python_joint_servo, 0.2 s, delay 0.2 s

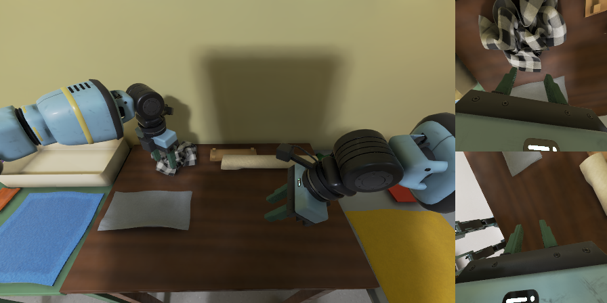R joints 122 51 -102 132 86 -52 5, 393 -100 956, 12 48 -87, 97 -24 -1, 34. L joints 114 31 -98 78 91 -82 18, 589 200 900, -1 0 -100, -48 -88 0, 56. Torso joints 425. Base. Head 0 45. Camera 186 0 1336, 71 0 -70, 0 -100 0
right.servo_j([2.125, 0.898, -1.786, 2.305, 1.507, -0.916, 0.092])
right.gripper.move(0.034)
left.servo_j([1.994, 0.545, -1.711, 1.357, 1.596, -1.435, 0.309])
left.gripper.move(0.056)
torso.move(0.425)
base.move(0.000, 0.000, 0.000)
head.move(0.000, 0.779)

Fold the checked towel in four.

left.servo_j([1.961, 0.532, -1.703, 1.380, 1.568, -1.421, 0.703])
